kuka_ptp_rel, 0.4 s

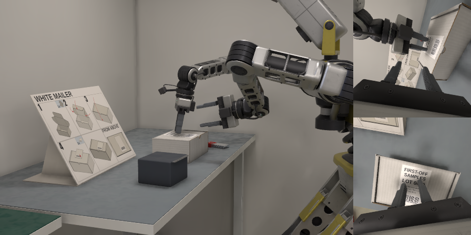R joints 104 41 -108 89 -86 73 40, 534 -213 863, 18 2 -98, 11 -99 0, 30. L joints 106 -8 -119 113 -162 88 35, 446 -125 925, 93 -31 -21, -20 6 -98, 55. Torso joints 303. Base. Camera 465 1507 1143, 4 -99 -14, -100 -4 -1

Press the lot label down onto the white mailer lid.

R: PTP_REL {A1 0.00, A2 -0.22, A3 -1.80, A4 0.36, A5 0.73, A6 -1.19, A7 0.34}
L: PTP_REL {A1 4.84, A2 7.15, A3 2.01, A4 7.22, A5 1.74, A6 -0.94, A7 -1.49}
